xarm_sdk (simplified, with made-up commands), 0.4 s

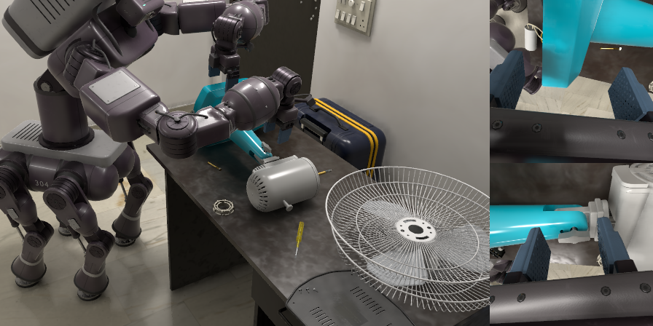R 816 -133 161, -10 10 -99, 77 -62 -14, 54. L 613 -4 251, -10 10 -99, 70 -70 -14, 94. Camera 998 -1502 893, -17 84 -52, 97 22 4
right.set_servo_cartesian([815.7, -133.1, 160.7, -171.9, -0.9, 50.8])
right.set_gripper_position(486)
left.set_servo_cartesian([613.3, -3.7, 251.0, -172.0, 0.1, 45.2])
left.set_gripper_position(850)

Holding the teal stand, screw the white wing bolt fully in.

right.set_servo_cartesian([815.6, -133.6, 160.8, -171.8, -1.0, 50.8])
left.set_servo_cartesian([609.1, -0.9, 237.1, -172.0, 0.1, 45.2])
